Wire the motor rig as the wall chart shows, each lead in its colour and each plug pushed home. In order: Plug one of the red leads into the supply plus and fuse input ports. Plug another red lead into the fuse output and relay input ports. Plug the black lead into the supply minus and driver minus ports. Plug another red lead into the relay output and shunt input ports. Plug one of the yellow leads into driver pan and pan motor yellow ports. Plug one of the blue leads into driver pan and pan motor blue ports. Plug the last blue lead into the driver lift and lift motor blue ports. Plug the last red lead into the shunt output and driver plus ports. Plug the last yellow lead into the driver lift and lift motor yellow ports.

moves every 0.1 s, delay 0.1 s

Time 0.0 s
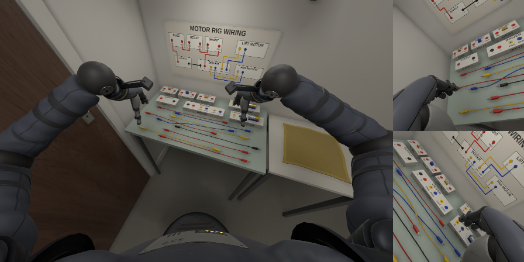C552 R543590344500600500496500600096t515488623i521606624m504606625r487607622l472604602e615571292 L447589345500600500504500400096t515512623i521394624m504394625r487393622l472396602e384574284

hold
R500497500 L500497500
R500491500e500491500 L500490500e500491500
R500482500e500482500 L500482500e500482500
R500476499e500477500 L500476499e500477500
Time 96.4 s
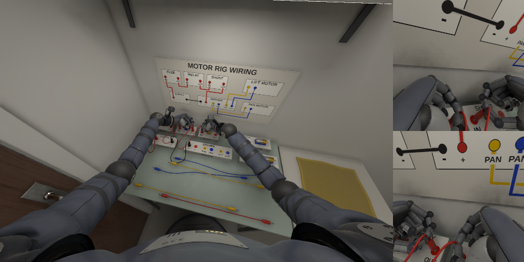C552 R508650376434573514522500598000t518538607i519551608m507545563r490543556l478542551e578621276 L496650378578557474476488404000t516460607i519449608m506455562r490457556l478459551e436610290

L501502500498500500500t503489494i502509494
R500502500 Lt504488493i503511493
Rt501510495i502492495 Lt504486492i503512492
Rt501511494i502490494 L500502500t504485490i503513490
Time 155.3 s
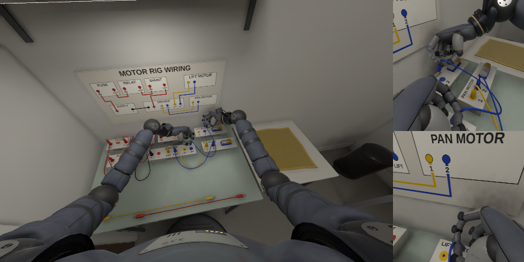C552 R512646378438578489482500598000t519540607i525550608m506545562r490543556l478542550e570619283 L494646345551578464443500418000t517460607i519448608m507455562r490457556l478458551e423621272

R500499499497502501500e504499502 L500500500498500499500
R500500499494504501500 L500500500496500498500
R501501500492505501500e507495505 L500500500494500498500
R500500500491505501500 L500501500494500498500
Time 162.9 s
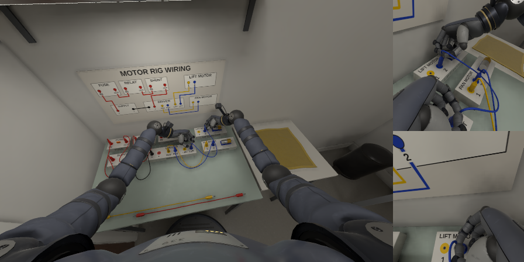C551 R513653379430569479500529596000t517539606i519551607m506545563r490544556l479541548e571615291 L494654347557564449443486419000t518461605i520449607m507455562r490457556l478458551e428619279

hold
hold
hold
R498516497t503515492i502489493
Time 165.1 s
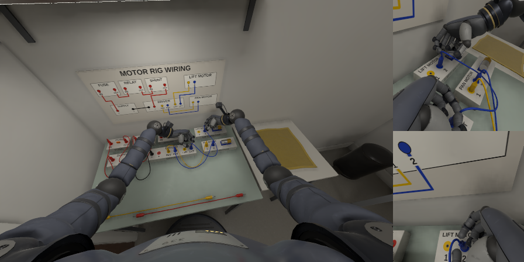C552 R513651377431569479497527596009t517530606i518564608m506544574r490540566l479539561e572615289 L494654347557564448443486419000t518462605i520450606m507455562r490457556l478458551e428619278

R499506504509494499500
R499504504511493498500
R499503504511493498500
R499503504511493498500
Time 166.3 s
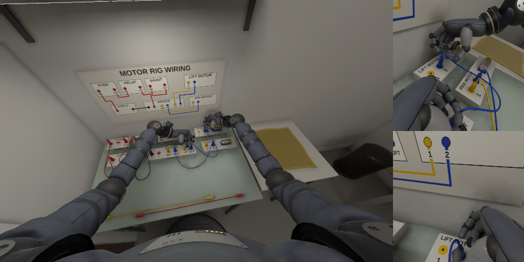C552 R512652378438578489482499598008t517531606i518563608m506544574r490540566l478539560e574617285 L494654347557564448443486419000t518462605i520450606m507455562r490457556l478458551e428619278

Ri501495500
Ri501495500
Rt500501500i501495500
Rt500501500i500495500
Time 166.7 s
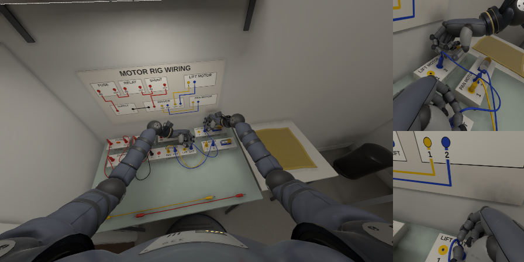C552 R512652378438578489482499598000t517535606i519556608m506544574r490540566l478539560e574617285 L494654347557564448443486419000t518462605i520450606m507455562r490457556l478458551e428619278

Rt500502500i500494499
Rt500503500
Rt500504500i501495499
Rt500504500i501495499
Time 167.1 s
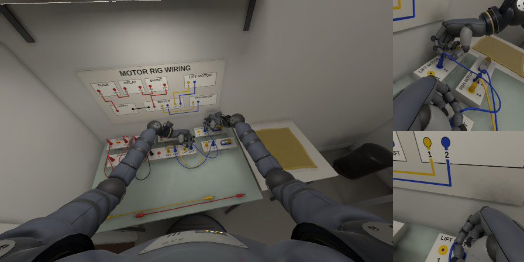C552 R512652378438578489482499598000t517538607i519552609m507544574r490540566l478539560e574617285 L494654347557564448443486419000t518462605i520450606m507455562r490457556l478458551e428619278

Rt500505499i501495498
Rt500505499i500499499
Rt501506496i501494495m500500499r500500499l501500499
Rt502512492i503488491m500500497r500500497l501500497
Rt503516489i504483488
Rm500500497r500500497l501500497
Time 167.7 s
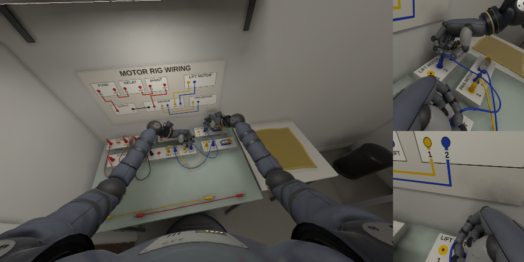C552 R512652378438578489482499598000t517539607i519552608m507544571r490540563l479539557e574617285 L494654347557564448443486419000t518462605i520450606m507455562r490457556l478458551e428619278

Rm500500497r500500497l501500497
Rm500500497r500500497
Rm500500497r500500497l500500498
Rm500500497r500500497l500500498
Rm500500497l500501498
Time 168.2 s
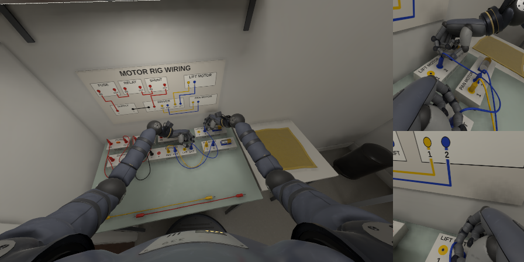C552 R512652378438578489482499598000t517539607i519551608m507544567r490539560l479539554e574617285 L494654347557564448443486419000t518462605i520450606m507455562r490457556l478458551e428619278

Rm500500497r500501498l500501498
Rm500500497
Rm500501498r500501499l500501499
Rm500501498r500501499
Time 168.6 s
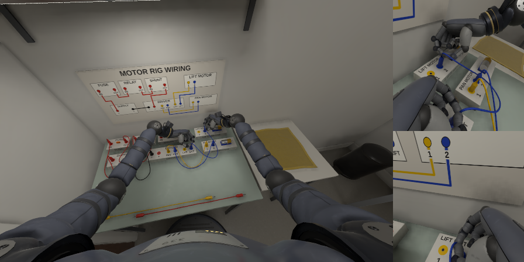C552 R512652378438578489482499598000t517539607i519552608m507545563r490541557l479541552e574617285 L494654347557564448443486419000t518462605i520450606m507455562r490457556l478458551e428619278

Rl500501499
Rr499501499l500501499
Rr499501499
hold
Rr500502499
R500503503
R500504504
R500505505
hold
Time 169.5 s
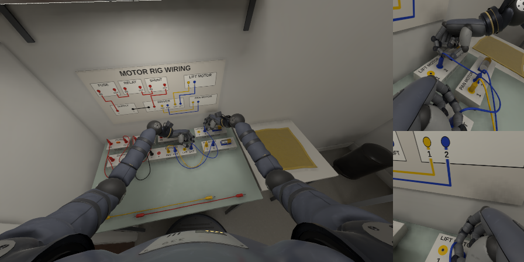C552 R512652379438578489482499598000t517539607i519552608m507545562r490543556l478542551e573617286 L494654347557564448443486419000t518461605i520450606m507455562r490457556l478458551e428619278

hold
hold
R501510503
R502515502
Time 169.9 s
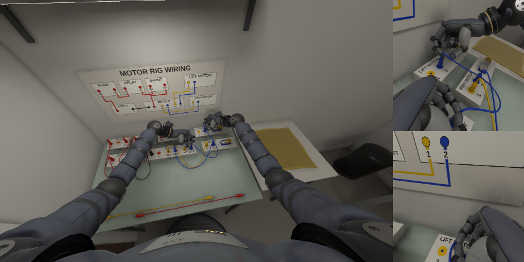C552 R512653379438578489482499598000t517539606i519551608m507545562r490543556l478542551e573617286 L494654347557564449443486419000t518461605i520450606m507455562r490457556l478458551e428619278

R501519502
R501520502
R502520501i503485490
Rt502516492 L499517499
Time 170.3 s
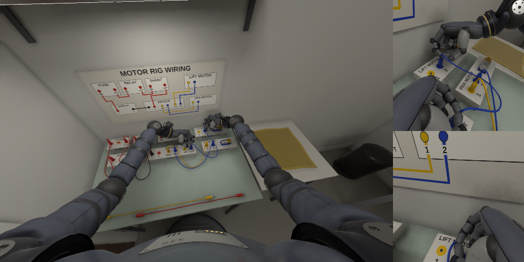C551 R512654380437577490482498598000t518539605i520551607m507545562r490543556l478542551e573617287 L494654347557564449443486419000t518461605i520449606m507455562r490457556l478458551e428619279

hold
hold
R502513501 L499511499
R502507501 L499505499
R502502501 L499501499
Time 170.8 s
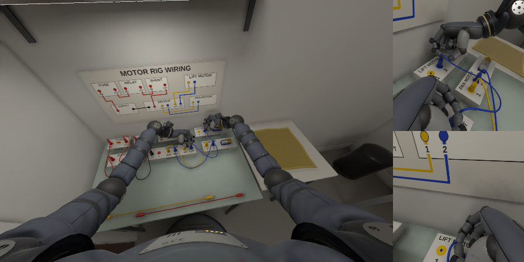C552 R512654380438578490482499598000t518539605i520551607m507545562r490543556l478542551e573617286 L494654347556564448443485419000t517461605i519449607m507455562r490457556l478458551e428619278

R502499500 L499498499
Rt501510495i501492494m500499503r500499502l500499501 Lt502489494i502508494m500500502r500501502l500501501
R502501500t500500499i499504498m500498507r500499503l501498505 L500499500t501499498i500498498m500501504r500501503l501501503
Rt500492501i498512499m499500508r500498508l500499506 Lt501507500i499491499m500501509r500502508l501502507
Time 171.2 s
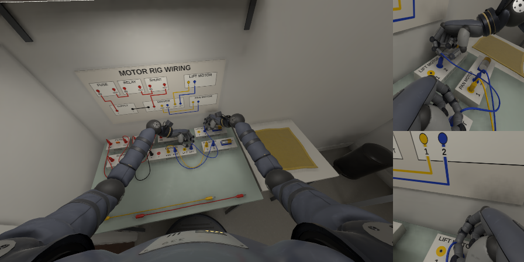C552 R513653378438578489482500598000t518539606i520551608m507544564r490542557l478541551e574617284 L494653345556564447443484420000t517460606i519448608m507455563r490458557l478459551e427619276

Rt499490502i497513500m499501507r500499505l501498507 Lt501509501i499490500m500501506r500501505l501501505
Rt499490502i498510501m500500503 Lt501509501i499491501
Rt500496500m500500502r500500502 Lt500504500i500497500m499500502r500500502l500500502
R500499502t500500499i499505501m500500502l500500501 Lt499500500m499500504
